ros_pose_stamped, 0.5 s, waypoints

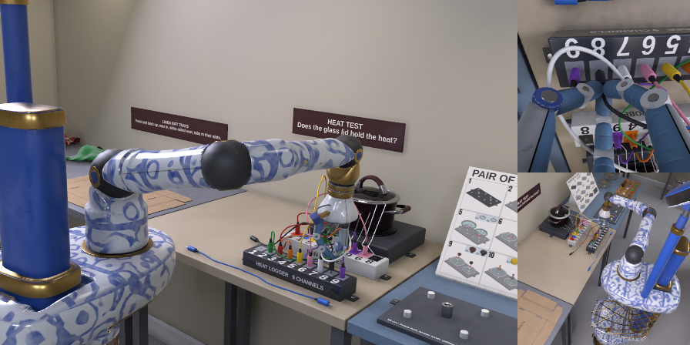R 332 -420 92, 7 8 -99, 65 75 11, 2, tips 0 -10 145, 8 4 146, -7 4 147. Base. Camera -832 -868 590, 84 48 -24, 50 -87 4
pose: {position: {x: 0.3320, y: -0.4203, z: 0.0921}, orientation: {x: 0.349, y: 0.936, z: 0.050, w: 0.018}}
gripper: {position: 0.0015}
thumb: {thumb_x: 0.0000, thumb_y: -0.0097, thumb_z: 0.1454}
index: {index_x: 0.0076, index_y: 0.0036, index_z: 0.1456}
middle: {middle_x: -0.0071, middle_y: 0.0041, middle_z: 0.1468}
base: {forward: 0.0000, left: 0.0000, turn_left: 0.000}

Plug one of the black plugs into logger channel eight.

pose: {position: {x: 0.3291, y: -0.4206, z: 0.0682}, orientation: {x: 0.350, y: 0.937, z: 0.000, w: 0.000}}
thumb: {thumb_x: 0.0000, thumb_y: -0.0108, thumb_z: 0.1496}
index: {index_x: 0.0058, index_y: 0.0055, index_z: 0.1487}
middle: {middle_x: -0.0061, middle_y: 0.0041, middle_z: 0.1467}
base: {forward: 0.0000, left: -0.0002, turn_left: 0.000}
